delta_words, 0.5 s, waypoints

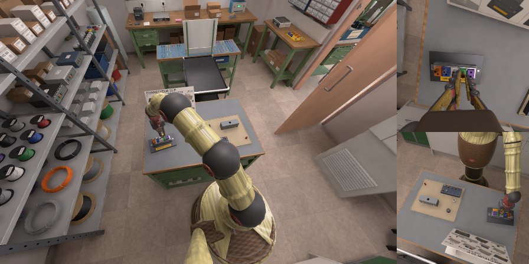R -280 899 545, 1 100 -1, 89 0 46, 10. Base. Camera 1027, 0 85 53, 100 -1 0

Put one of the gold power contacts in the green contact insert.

R down 6 tipaway 0 close 10 B500500500
